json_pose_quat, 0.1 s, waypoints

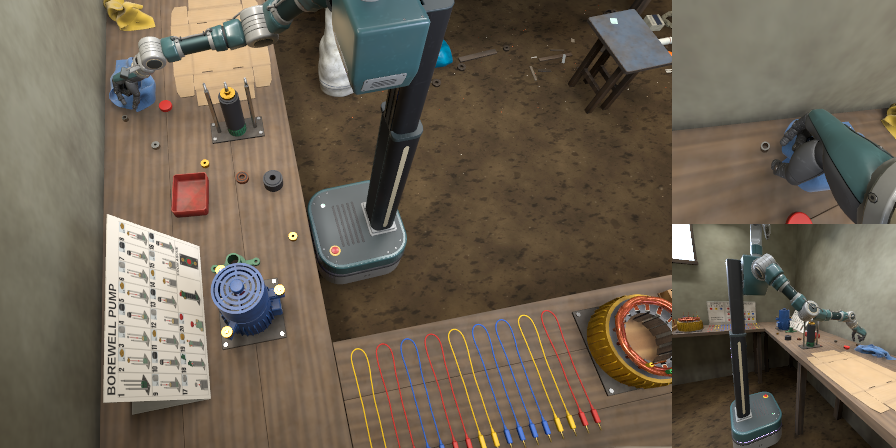R 723 -301 857, 21 28 -94, 79 -61 -1, 14, tips 15 26 124, 15 66 125, 6 43 74, -10 40 66, -21 39 59. Base. Camera 348 811 2036, -13 -41 -90, -97 24 3
{"arm": {"position": [0.723, -0.301, 0.857], "rotation": [0.083, -0.883, -0.434, -0.159], "gripper": 0.014, "thumb": [0.015, 0.026, 0.124], "index": [0.015, 0.066, 0.125], "middle": [0.006, 0.043, 0.074], "ring": [-0.010, 0.040, 0.066], "little": [-0.021, 0.039, 0.059]}, "base": [0.000, 0.000, 0.000]}

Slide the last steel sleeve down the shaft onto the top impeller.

{"arm": {"position": [0.737, -0.304, 0.852], "rotation": [0.075, -0.891, -0.420, -0.157], "thumb": [0.014, 0.026, 0.124], "index": [0.015, 0.067, 0.125], "ring": [-0.010, 0.040, 0.064]}}
